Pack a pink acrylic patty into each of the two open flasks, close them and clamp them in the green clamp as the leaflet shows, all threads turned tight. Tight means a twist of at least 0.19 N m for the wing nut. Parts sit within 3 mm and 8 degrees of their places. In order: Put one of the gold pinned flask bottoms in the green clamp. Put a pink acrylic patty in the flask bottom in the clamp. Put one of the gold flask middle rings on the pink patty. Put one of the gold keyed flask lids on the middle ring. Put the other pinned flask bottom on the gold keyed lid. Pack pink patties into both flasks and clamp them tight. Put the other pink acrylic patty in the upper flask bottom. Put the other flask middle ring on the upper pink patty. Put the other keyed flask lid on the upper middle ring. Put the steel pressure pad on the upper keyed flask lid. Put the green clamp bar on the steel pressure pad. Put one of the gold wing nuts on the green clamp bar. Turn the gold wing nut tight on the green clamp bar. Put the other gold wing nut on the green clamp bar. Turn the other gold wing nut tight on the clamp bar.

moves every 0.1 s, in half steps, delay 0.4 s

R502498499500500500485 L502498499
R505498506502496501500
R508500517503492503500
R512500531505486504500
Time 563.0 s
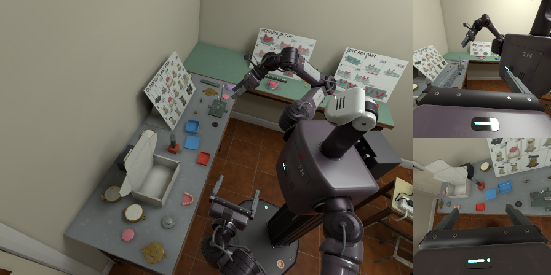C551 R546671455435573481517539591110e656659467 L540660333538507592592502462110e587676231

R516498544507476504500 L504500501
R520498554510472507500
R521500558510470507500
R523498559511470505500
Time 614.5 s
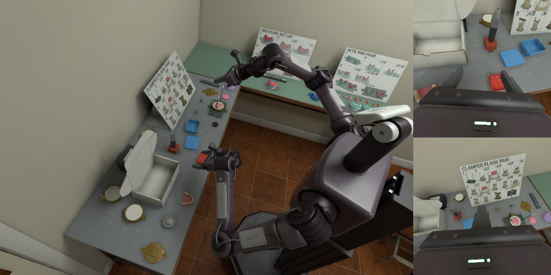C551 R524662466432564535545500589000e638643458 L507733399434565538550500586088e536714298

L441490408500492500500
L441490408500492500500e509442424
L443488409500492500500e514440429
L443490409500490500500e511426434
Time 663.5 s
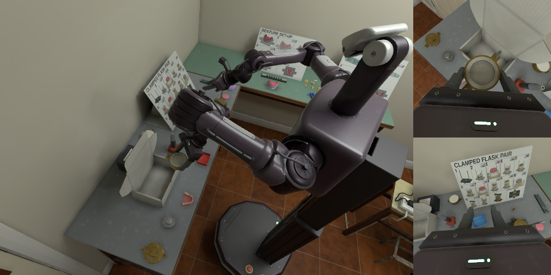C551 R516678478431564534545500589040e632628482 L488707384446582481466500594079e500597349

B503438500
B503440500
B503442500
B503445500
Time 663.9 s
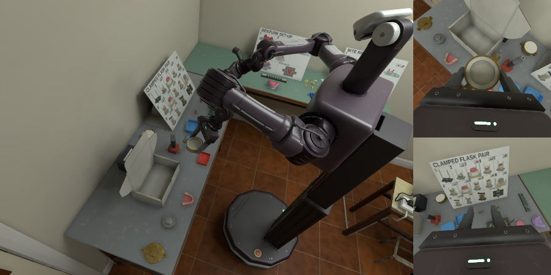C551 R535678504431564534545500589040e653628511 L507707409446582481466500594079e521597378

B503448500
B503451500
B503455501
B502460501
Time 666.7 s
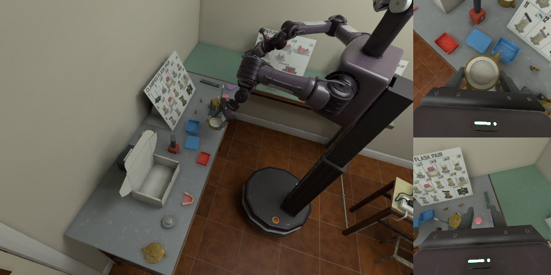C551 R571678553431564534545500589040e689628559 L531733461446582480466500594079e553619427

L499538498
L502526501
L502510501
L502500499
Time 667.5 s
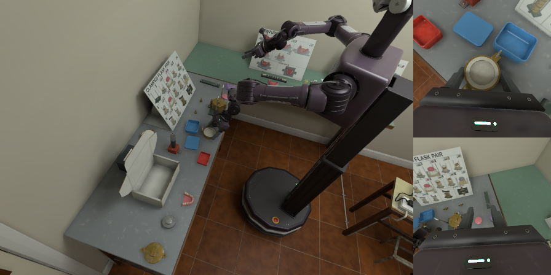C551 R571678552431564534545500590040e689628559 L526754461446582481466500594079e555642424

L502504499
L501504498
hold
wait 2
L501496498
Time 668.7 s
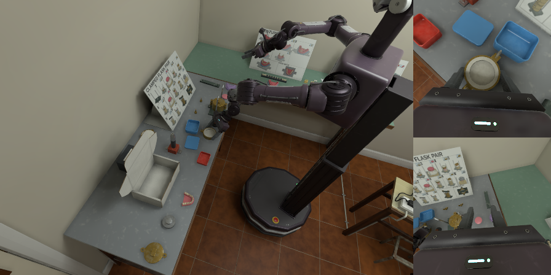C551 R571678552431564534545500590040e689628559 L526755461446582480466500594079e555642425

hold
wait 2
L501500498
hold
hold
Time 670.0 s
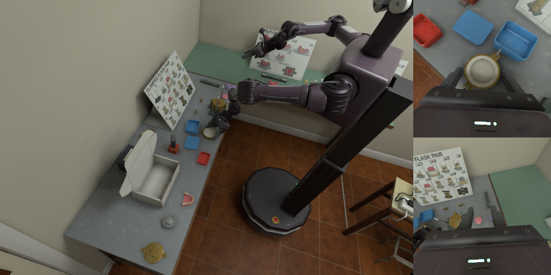C551 R571678552431564534545500590040e689628559 L527753462446582480466500594092e555642425

L512488493499530510500e493494481
L509494490499532512500e491500473
L510496488501532513500e491502466
L509496490501532513500e491498466
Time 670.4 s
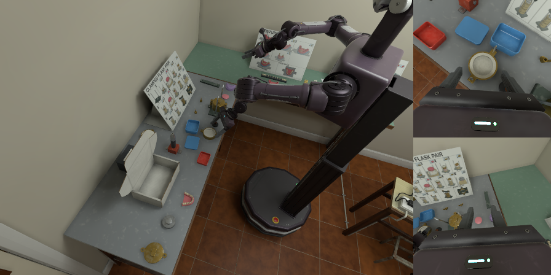C551 R571678553431564534545500590040e689628559 L532747462440579488479498598088e553637423

L509496492501532513500e491490473
L511496491501532513500e492482479
L511496491499530510500e495478488
L509496492500524508500e496476501
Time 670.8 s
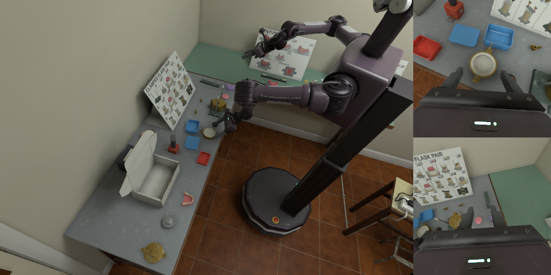C551 R571678552431564534545500590040e689628559 L534746461432574502501498600088e552637417

L507498496500518506500e497480510
L505498497501512504500
hold
L502498499
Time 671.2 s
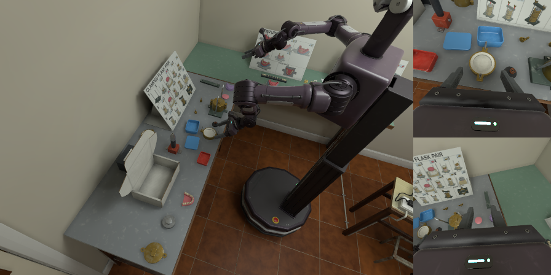C551 R571678552431564534545500589040e689628559 L536745459428567519525500597088e550633412

L502498499500500500500
hold
L501502498
L489510501e499508496
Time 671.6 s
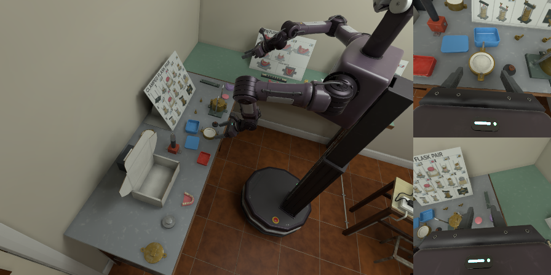C551 R571678552431564534545500589040e689628559 L536745459428565523531500595088e550631414

L476522505e500516492
L462532510e502520499
L459536511e507526506
L466530509e504524499
L477520508e504524493
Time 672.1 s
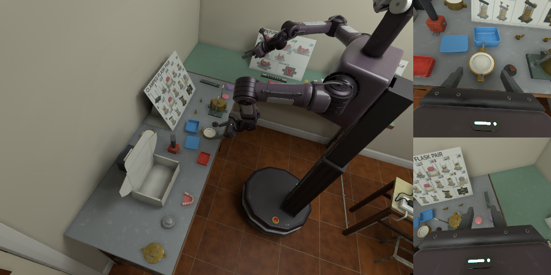C551 R571678552431564534545500590040e689628559 L534748459428566523531500595088e550633413

L489508503e502512494
hold
hold
L502498499500500500460
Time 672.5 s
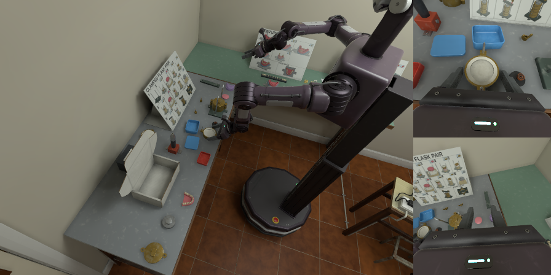C551 R571678552431564534545500590040e689628559 L526755462428565523530500595088e551638412

L501498498500500500460
L501500498500500500460
hold
L502498499500500500460
L502498499500500500490
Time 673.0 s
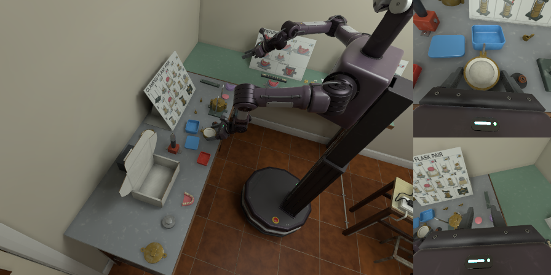C551 R571678552431564534545500589040e689628559 L526755462428566523531500595088e551638412

L502498499500500500490
L502498499500500500490
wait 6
L502480499e496494484
L506464502e493490467
L515456513e495498459
L535458525e501516461
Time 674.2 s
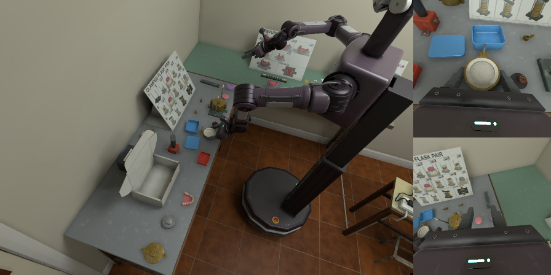C551 R571678552431564534545500590040e689628559 L525755462428566523530500595080e551638412

L555464541e507534475
L569472555e513548498
L577474564
L578472568
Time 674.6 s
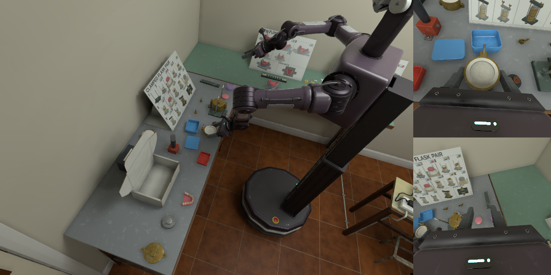C551 R571678552431564534545500590040e689628559 L527749463428566523531500595080e549637406

L570472574
L557470583
L540468591
L529468596
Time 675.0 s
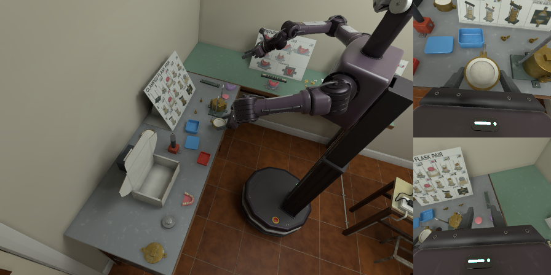C551 R571678552431564534545500589040e689628559 L543742476428566523530500595080e553650404

L517470594
L502474586
L478484569
L457494550
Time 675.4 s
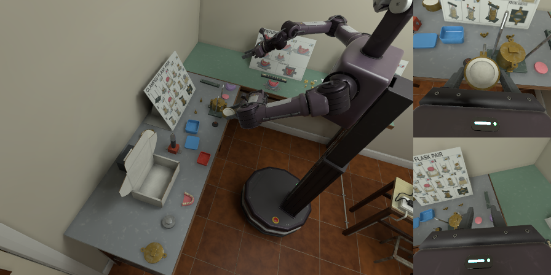C551 R571678552431564534545500589040e689628559 L555736495428566522530501595080e562663414

L441502531
L438506520
L449506512
L465504507
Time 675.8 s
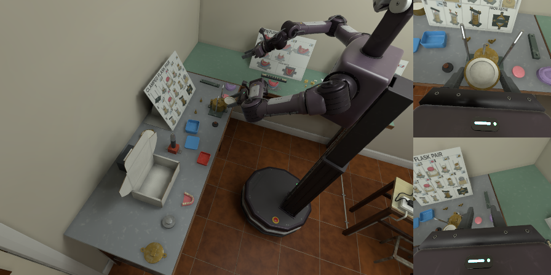C551 R571678553431564534545501589040e689628559 L554733511428566522530501595080e566663424

L484500499
L497496497
hold
hold
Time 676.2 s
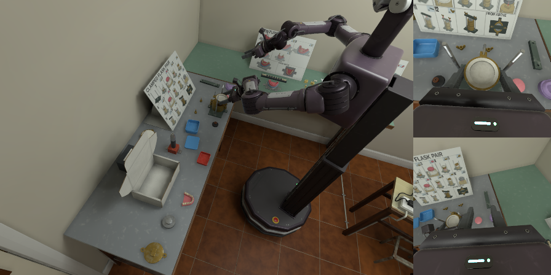C551 R571678553431564534545500590040e689628559 L542735518428566522530500595080e565658429

hold
hold
L499496496
hold
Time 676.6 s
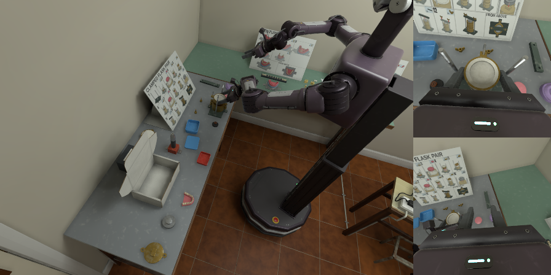C551 R571678553431564534545500589040e689628559 L540735518428566523531500595080e565657429

hold
L501498496
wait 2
L501498496
L501502496
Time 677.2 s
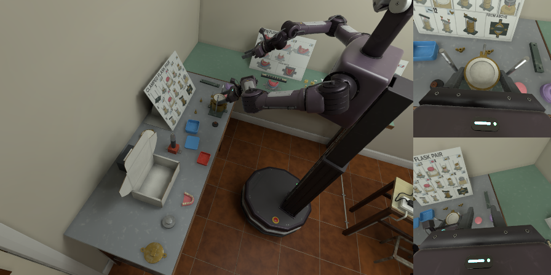C551 R571678553431564534545500590040e689628559 L540735518428566523530500595080e565657429

L501506496
L502508499
L502506499
L503506497
L503504497
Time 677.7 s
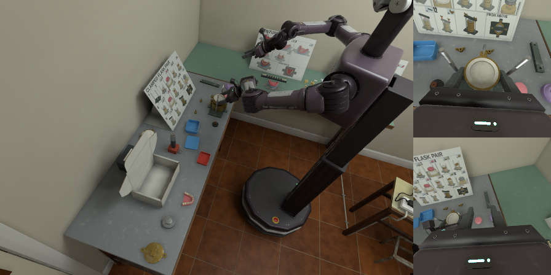C551 R571678553431564534545500590040e689628559 L540736518428566523530500595080e565657430

hold
hold
L501500498500500500510
L501500498500500500506
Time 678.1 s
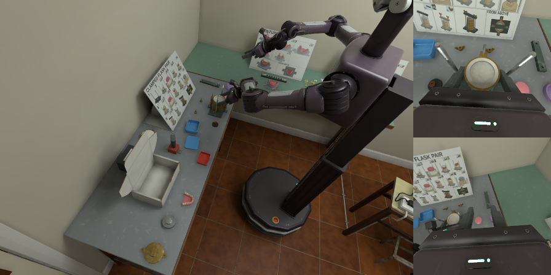C551 R571678553431564534545500590040e689628559 L540739518428566523530500595080e565658430

hold
hold
hold
hold
L501498496
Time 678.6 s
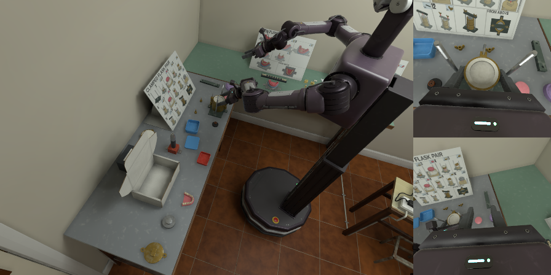C551 R571678552431564534545500589040e689628559 L540739518428566523530500595080e566658430

hold
hold
hold
L512486493
R501500496500500500526 L524474488
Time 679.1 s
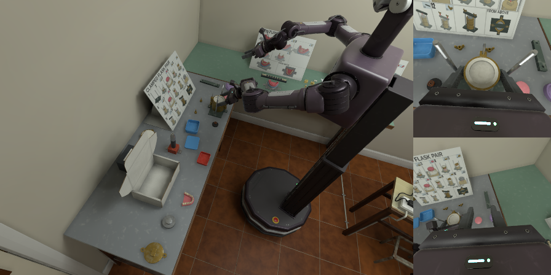C551 R571678553431564534545500590040e689628559 L540739518428566523530500595086e566658430

R499512496500496500500 L533460478500502500500
R500532494500494500500 L530448467499504502500
R498556491500490500500 L509440453501508502500
R497574489502484501500 L488436440502514501500
R496588491502482501500 L474434432500516500500
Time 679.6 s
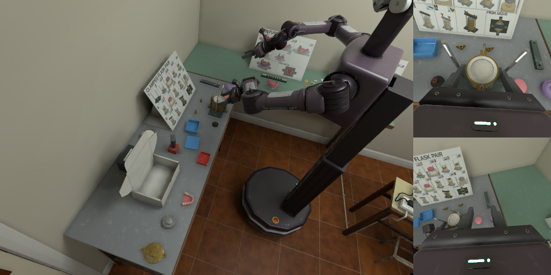C551 R571679553431564533544501590043e690628559 L544734515428566523531500595086e564658427

R498594491500480500500 L467438428500518500500
R501594490500480500500 L456450429500518500500
R501594490499480502500 L443464430499520502500
R498596491499480502500 L431484434499520502500
